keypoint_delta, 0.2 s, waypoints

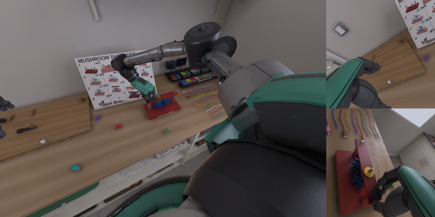R -73 407 443, -1 100 0, 96 1 -27, 19, tips 15 29 124, 24 66 125, 6 62 124, -9 41 57, -21 41 52. L -435 249 182, 0 100 0, 60 0 -80, 96, tips 15 12 123, 21 -106 124, 4 -106 125, -13 -107 122, -28 -104 102. Base. Head -37 46. Camera 527, 2 74 68, 100 -2 0

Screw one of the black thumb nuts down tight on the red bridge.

R500500501518500505479500493t502509498i499493498m500498499r499501499l500501498 L500499500 B500500500 E500499
